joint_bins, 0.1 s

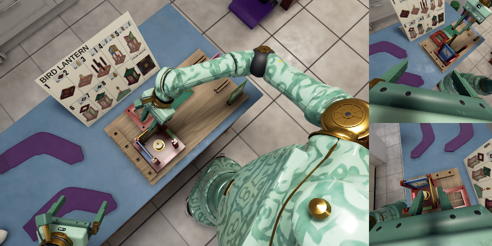R joints 55 29 -61 94 94 -80 1, 487 -33 1106, 15 56 -81, 96 -26 0, 34. L joints 51 61 -40 104 121 -87 -7, 479 266 1217, 28 -57 -77, -90 -44 0, 110. Torso joints 512. Base. Camera 278 56 1938, 12 -19 -98, -84 -54 0

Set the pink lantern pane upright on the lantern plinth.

128 137 132 129 138 126 120 79 128 128 128 128 128 128 128 255 128 128 128 128
